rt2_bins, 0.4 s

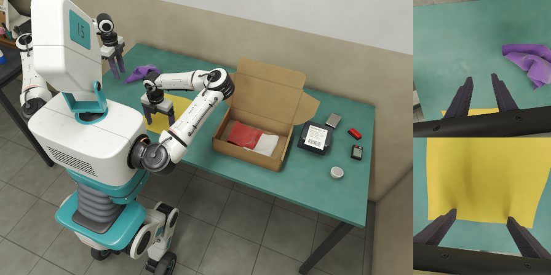R 352 -43 37, 0 0 -100, -4 -100 0, 110. L 494 253 136, 0 0 -100, 100 7 0, 40. Base. Camera -360 -579 1018, 58 25 -77, 40 -91 1

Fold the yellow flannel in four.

0 139 115 142 128 128 72 75 125 113 125 128 128 128 175 128 128 128
